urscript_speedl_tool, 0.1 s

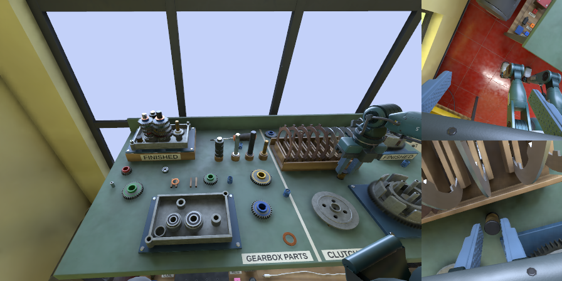R 454 449 418, -1 100 0, 100 1 -4, 26. L -445 220 60, 0 100 -1, 94 0 34, 110. Base. Head -20 38. Camera 490, 0 61 79, 100 0 0

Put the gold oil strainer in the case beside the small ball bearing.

speedl(in_tool([0.000, 0.000, 0.000, 0.00, 0.00, 0.00]), a=5) # right
rq_move(255) # right
speedl(in_tool([0.000, 0.000, 0.000, 0.00, 0.00, 0.00]), a=5) # left
rq_move(0) # left
set_base([0.000, 0.000, 0.00])
set_head([0.00, 0.00])
